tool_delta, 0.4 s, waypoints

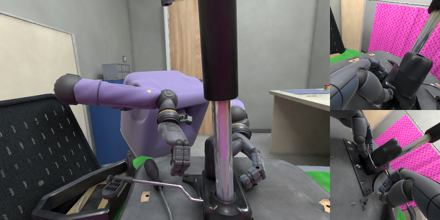R 13 232 385, -17 95 -27, 28 -21 -94, 0, tips 17 35 105, 26 50 106, 7 50 106. L 143 233 354, -68 56 -47, -58 -1 82, 35, tips 16 -22 105, 26 -73 106, 7 -73 106. Camera 1001, -1 21 98, 100 6 0

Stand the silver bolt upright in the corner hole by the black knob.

R507503496478483480500t500501500i500499500m500500500 L500501502499500500486t502494499i500503500m500501500
